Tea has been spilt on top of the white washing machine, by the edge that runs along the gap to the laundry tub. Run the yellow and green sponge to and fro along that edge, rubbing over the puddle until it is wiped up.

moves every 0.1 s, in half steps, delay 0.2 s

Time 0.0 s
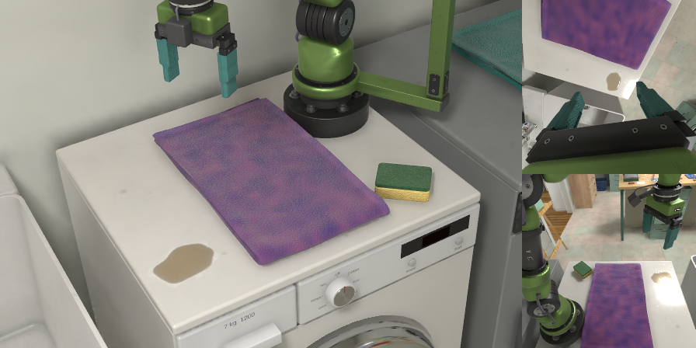C537 R468670538500600500586500449094e509611604

hold
R506502501500502500500
R517508504500504500500
R539518506500510500500
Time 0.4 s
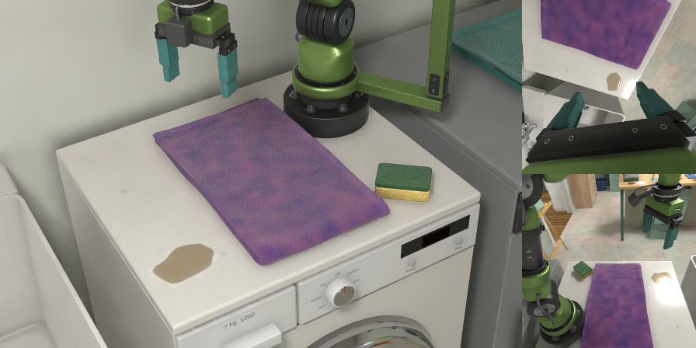C537 R468670538500600500586500449094e510611604

R562526509500518500500
R579534513500524500500
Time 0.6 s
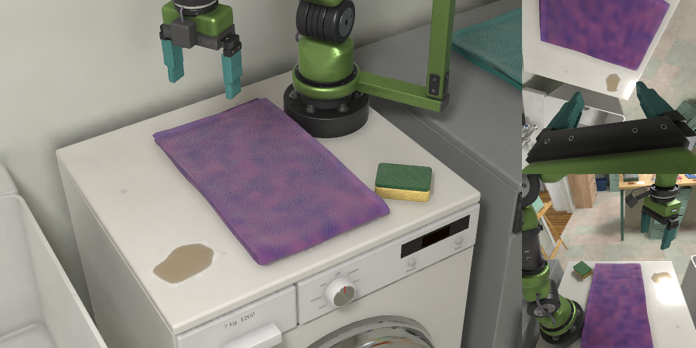C537 R472672539500600500584500446094e511610606

R587540517500532500500
R594542519500538500500
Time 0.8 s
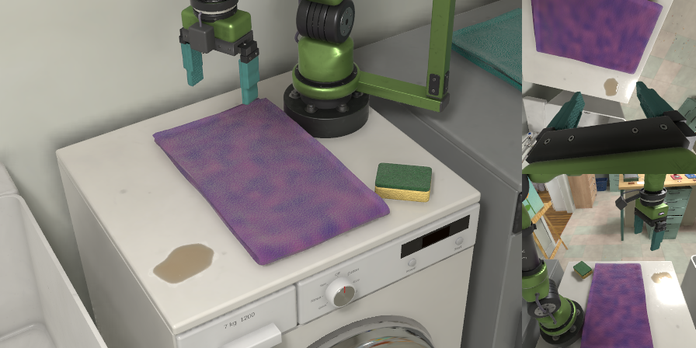C537 R481675540500600500579500439094e514609610

R596540518500542500500
R596540518500546498500
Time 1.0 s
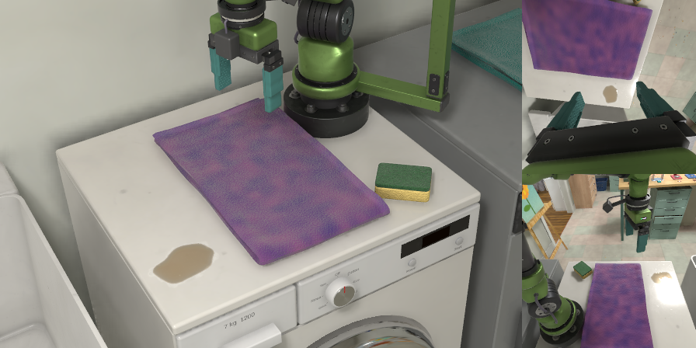C537 R491680542499600500570500428094e517609614

R594542519500548498500
R594542519500548500500
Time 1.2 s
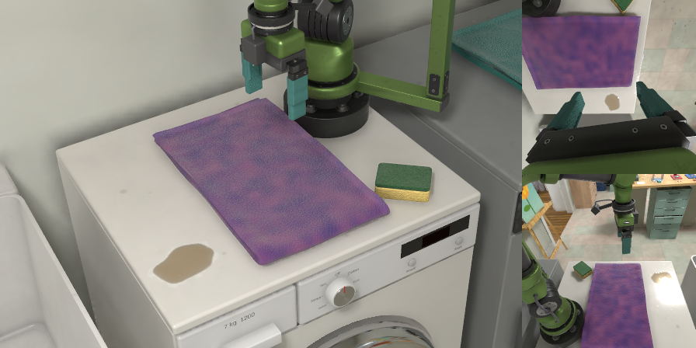C537 R501684544500600500557500418094e520608618

R594542521502548500500
R594542523500548498500
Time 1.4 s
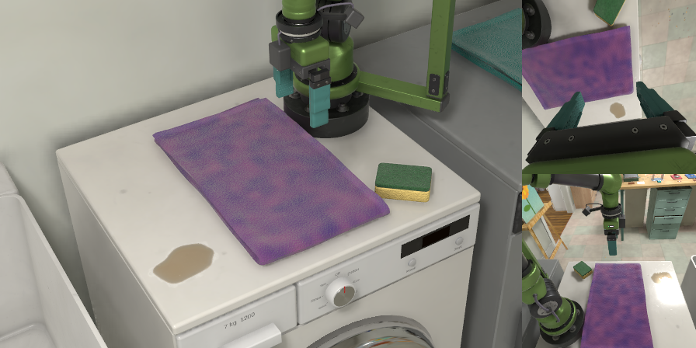C537 R511689546499600500541500409094e521608620

R594542523500548498500
R592544521500546500500
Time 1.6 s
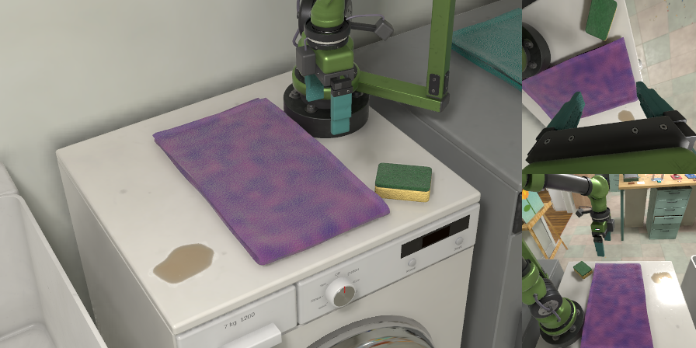C537 R522694549500600500525500403094e522608621

R590548521500544500500
R586556522500540498500
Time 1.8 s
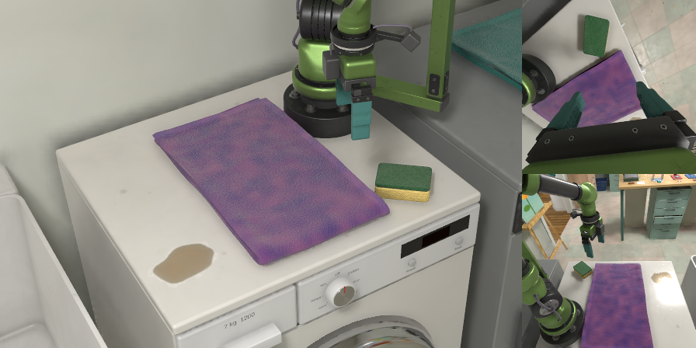C537 R532699551499600500508500400094e523608621

R580562521500536498500
R569566518500528498500
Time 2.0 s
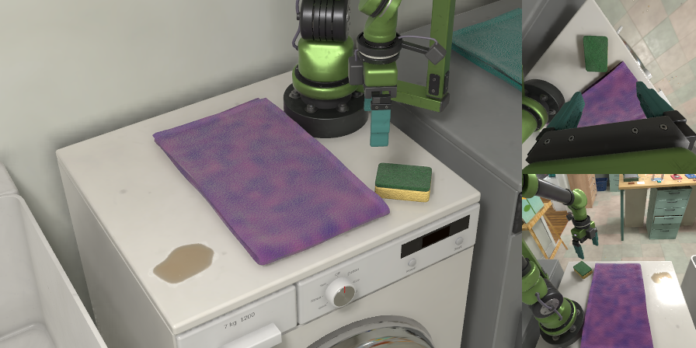C537 R541705553500600500493500400094e523608618

R557568516500518500500
R538558511
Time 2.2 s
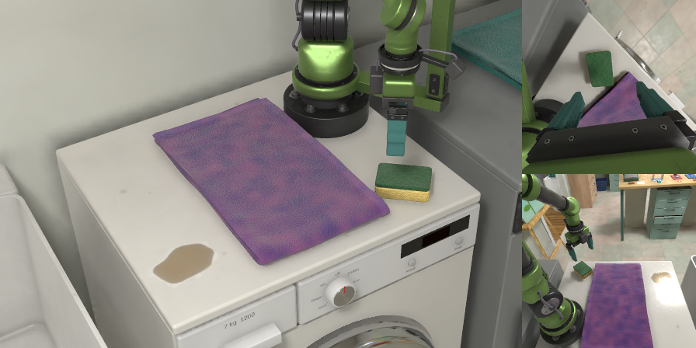C537 R549712555500600500482500402094e523609613

R519540505500504498500
R506522501
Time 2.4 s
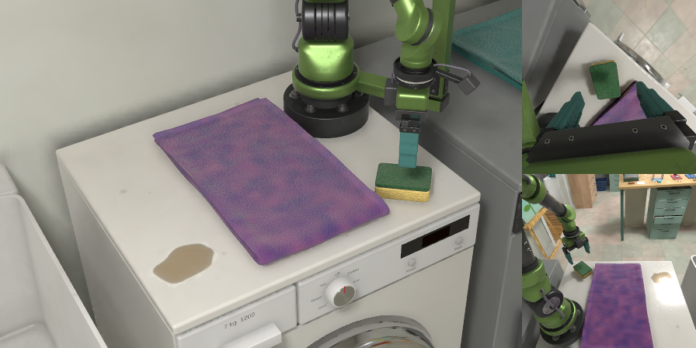C537 R554719557499600500479500402094e523610606

hold
hold
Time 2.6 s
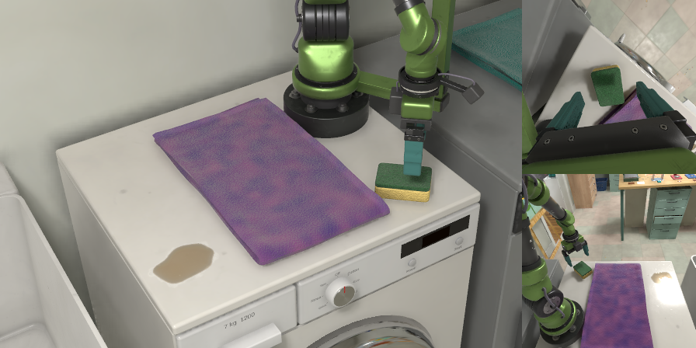C537 R555721557500600500478500403094e523610604

hold
hold
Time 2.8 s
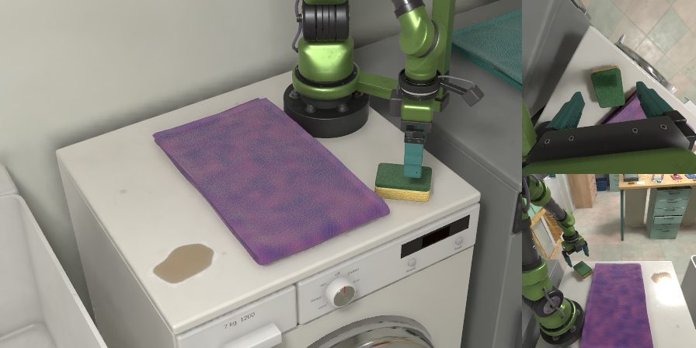C537 R555721557500600500478500403094e523610604

R494506503
R491516505500500500492
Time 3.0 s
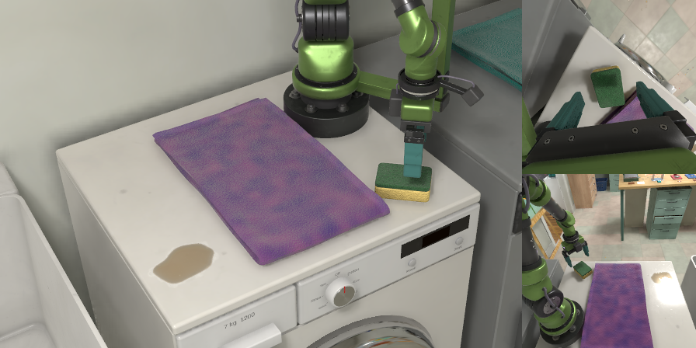C537 R555721557500600500478500403094e523610604

R485532508
R483546511
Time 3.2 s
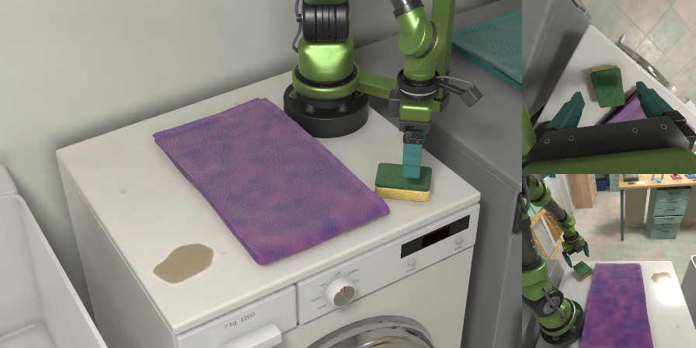C537 R554723557500600500478500403094e523610603

R487552510
R495550505
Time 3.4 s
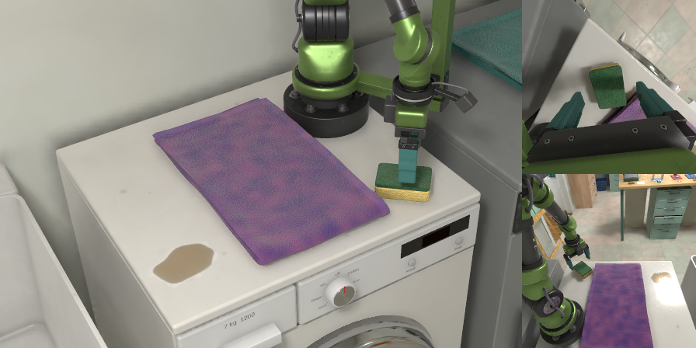C537 R552728559500600500478500403094e523611600

R498538500500500500486
R500522500
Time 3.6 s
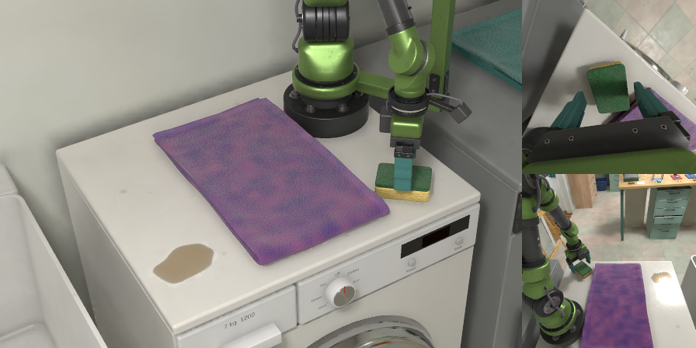C537 R551733559500600500478500403086e523613595

R500510500
hold
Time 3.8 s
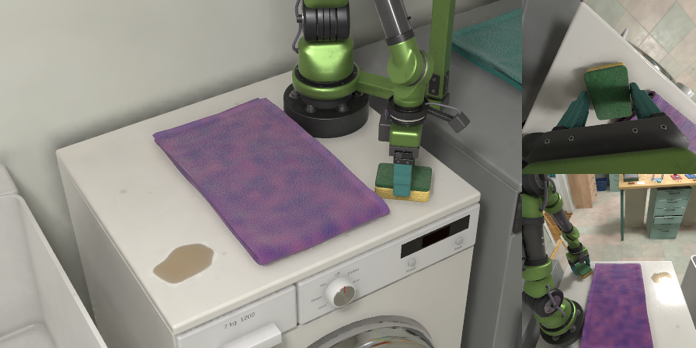C537 R551736559500600500478500403072e524614593

hold
R500500500500500500473
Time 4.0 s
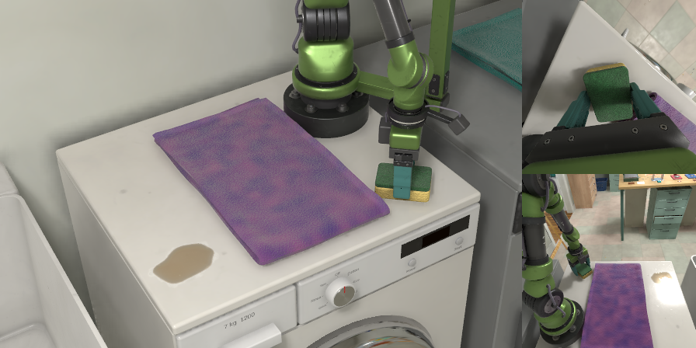C537 R551737559500600500478500403072e524614592

hold
hold
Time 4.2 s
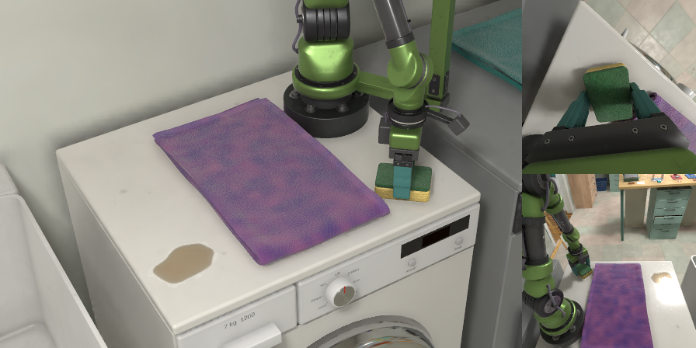C537 R551737559500600500478500403059e524614592

hold
R500498500
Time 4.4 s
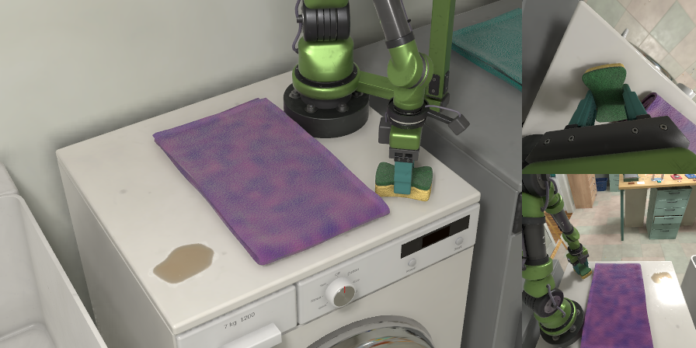C537 R551736559500600500478500403047e524614592

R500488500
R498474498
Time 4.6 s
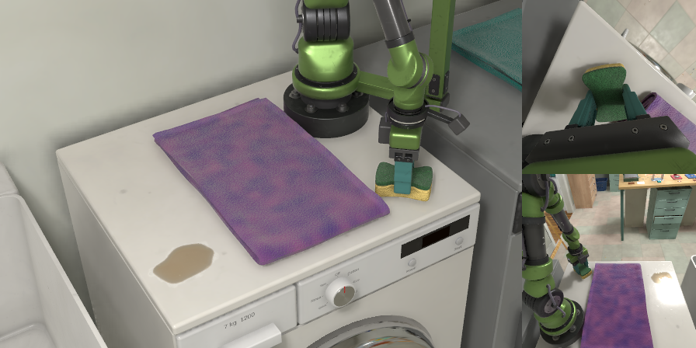C537 R551736559500600500478500403047e524614593

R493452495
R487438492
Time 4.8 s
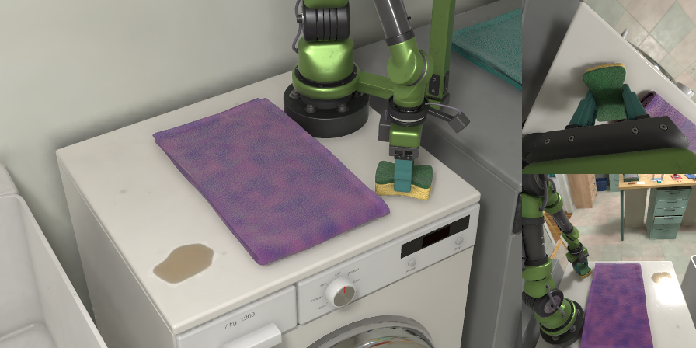C537 R551734559500600500478500403049e523613595

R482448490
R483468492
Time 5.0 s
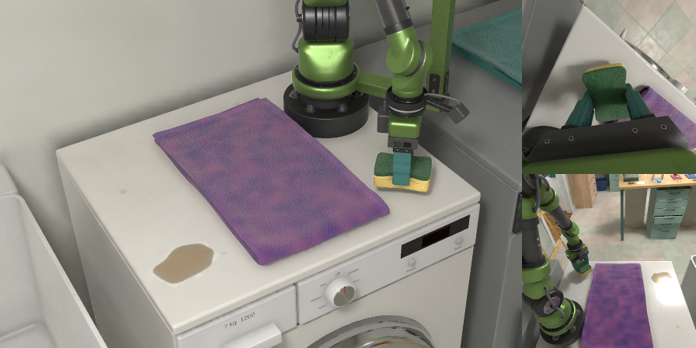C537 R549727558500600500478500403059e522611602

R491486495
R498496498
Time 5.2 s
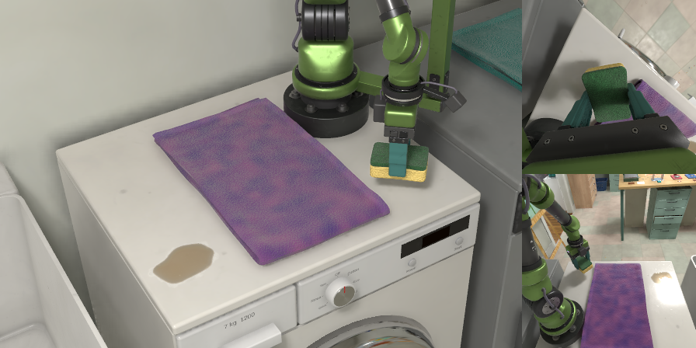C537 R547723557501600500478500403063e522610605

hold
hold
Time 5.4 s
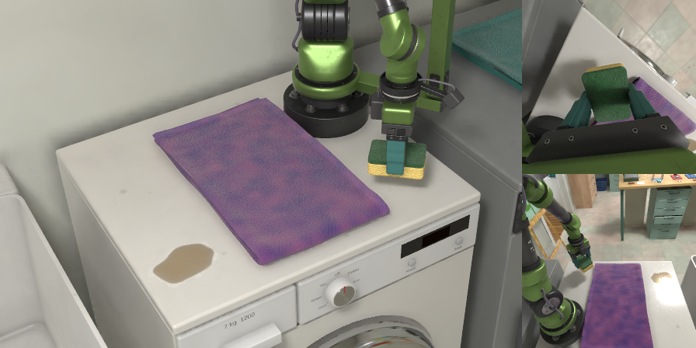C537 R547723557501600500478500403064e522610606

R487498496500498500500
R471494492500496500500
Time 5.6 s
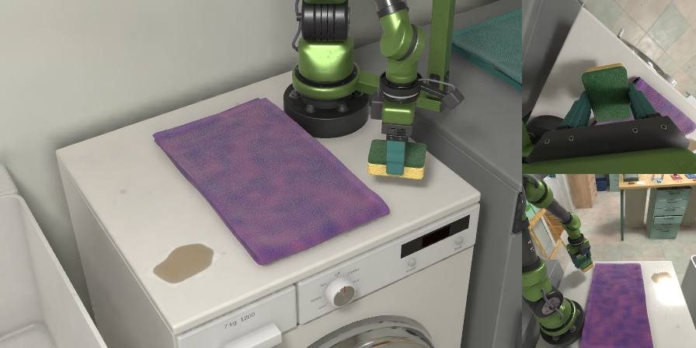C537 R547723557500600500478500403061e522610606

R443490486500492500500
R420490479500486500500
